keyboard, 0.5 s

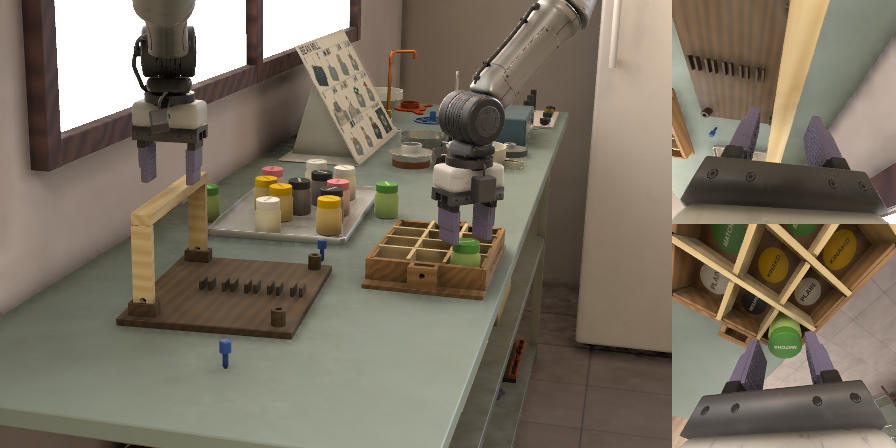R 202 453 1609, 0 100 0, 87 0 50, 49. L -229 360 1558, 0 100 0, -98 0 18, 55. Base. Camera 539, 0 27 96, 100 -2 0

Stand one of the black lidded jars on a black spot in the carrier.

R> a49 r11 w83 e5 z10
